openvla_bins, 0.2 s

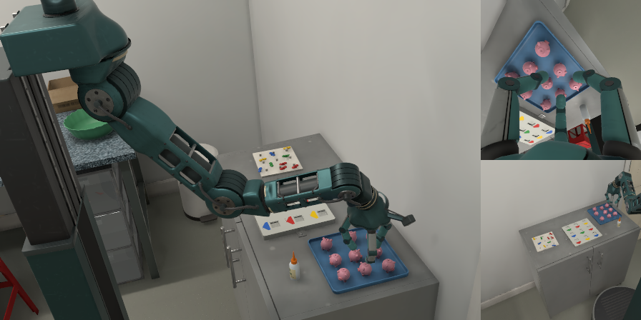R 305 215 1201, 10 84 54, -87 33 -37, 47, tips 0 -32 153, 27 16 152, -27 16 152. Base. Camera 943, -11 -84 -53

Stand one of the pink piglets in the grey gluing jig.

129 135 132 129 135 131 81 128 128 128 128 128 128 128 128 128 128 128 128
